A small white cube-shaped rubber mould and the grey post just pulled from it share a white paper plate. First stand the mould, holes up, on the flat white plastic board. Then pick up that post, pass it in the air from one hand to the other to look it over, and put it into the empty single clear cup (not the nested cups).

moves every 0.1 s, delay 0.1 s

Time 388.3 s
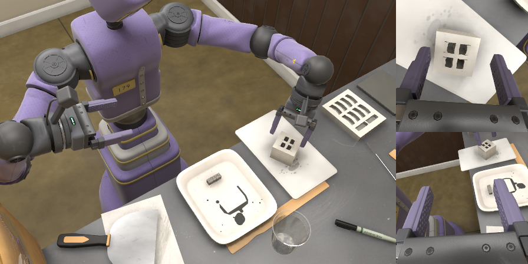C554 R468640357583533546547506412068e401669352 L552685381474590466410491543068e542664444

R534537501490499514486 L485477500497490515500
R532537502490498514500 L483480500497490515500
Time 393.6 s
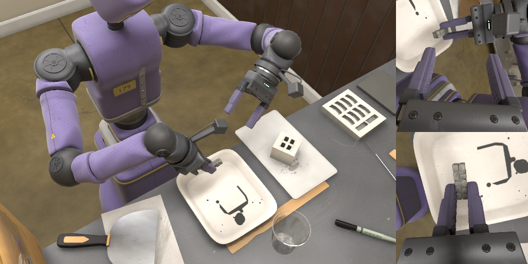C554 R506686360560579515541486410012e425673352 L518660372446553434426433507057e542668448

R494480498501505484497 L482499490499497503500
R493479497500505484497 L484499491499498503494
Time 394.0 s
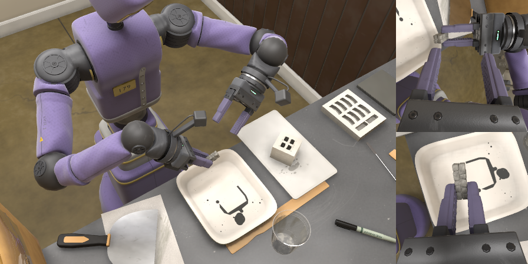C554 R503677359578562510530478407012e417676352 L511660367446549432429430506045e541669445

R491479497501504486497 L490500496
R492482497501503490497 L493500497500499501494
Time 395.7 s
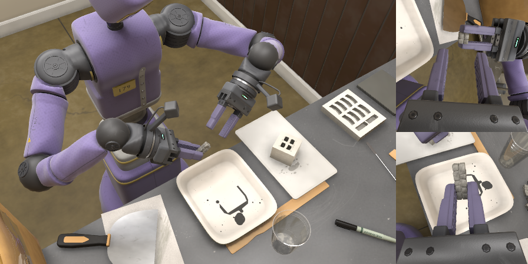C554 R499668357589545506520474405012e411677352 L507660365446548431430429504030e541670443

R499499500500500500497 L489508489
R499499501500500500497 L489508490500500500500
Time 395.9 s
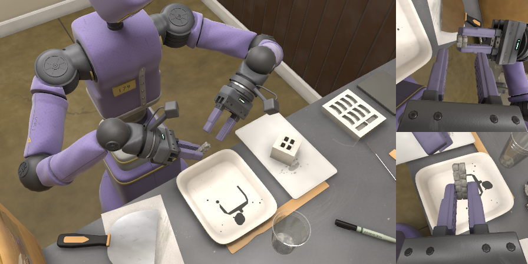C554 R500668357589546506520474405012e411677352 L505662362445547431431428505027e540671440

R499499501500500500497 L491506492500500499496
R499499501500500500497 L493504494
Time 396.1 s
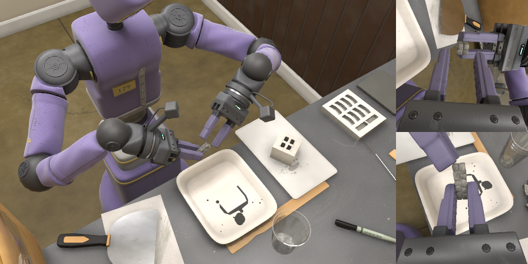C554 R500668357589546506520475405012e411677352 L503664360445547431431428505023e540672438

R499499501499500500497 L496502497
R499500501499500500497
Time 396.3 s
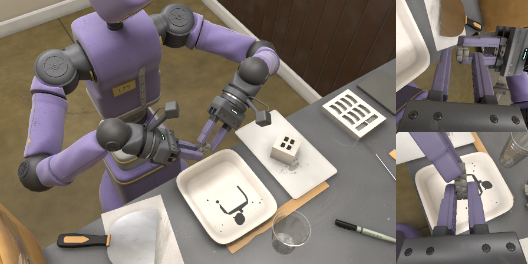C554 R500668357589546506520474405012e411677352 L501665359445548431430428505023e539672437

R499500501500500500497 L499499501
R499499501500500500497 L499499501500500500495
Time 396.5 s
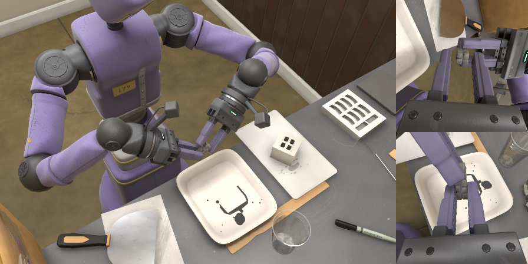C554 R499668357589546506520474406012e411677352 L502665359446548431430428505023e539672437

R499499501500500499497
R499499501500500499497 L499499501500500500495
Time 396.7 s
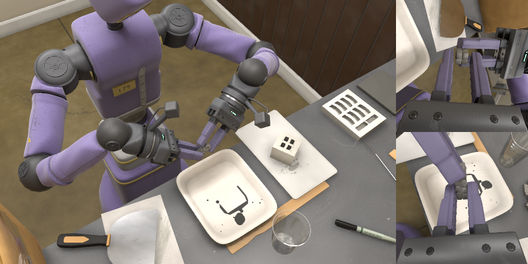C554 R499668357589546506520474406012e411677352 L501665359446548431430428505018e539672437

R499499501500500500497
R499499501500500500497 L499499501500500500496
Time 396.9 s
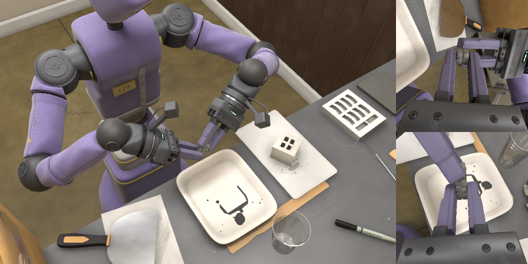C554 R499668357589545506520474406012e411677352 L501665359445548431431428505013e539672437

R499500501500500500497
R499500501500500500497 L499499501500500500497
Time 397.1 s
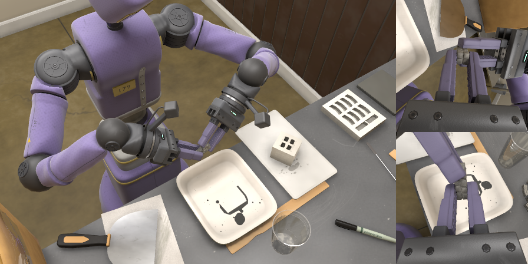C554 R499668357589545506520474405012e411677352 L501665359445548431430428505012e539672437

R499500501500500500497 L499499501500500500497
R499500501500500500505 L499499501500500500497
L499499501500500500505
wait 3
R499499501500500500516
R497498501 L500498502
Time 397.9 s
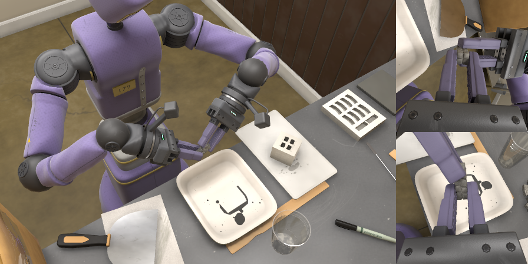C554 R499668357589545506520474405012e411677352 L501665359445548431430428505012e539672437

R491495501 L505495507
R484492501500500500518 L513492510500499499500
